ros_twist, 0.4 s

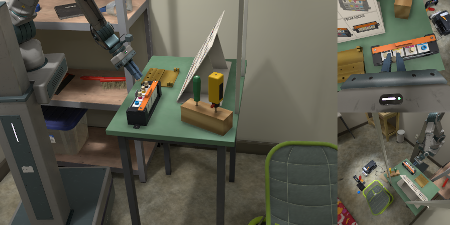R 12 -471 133, -19 -56 -81, -95 32 0, 12. Base. Camera -1382 -698 856, 84 7 -54, 4 -100 -6

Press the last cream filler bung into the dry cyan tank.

twist: {linear: {x: -0.211, y: -0.001, z: -0.016}, angular: {x: -0.03, y: 0.01, z: -0.27}}
gripper: {position: 0.007}
cmd_vel: {linear: {x: 0.000, y: 0.000}, angular: {z: 0.000}}
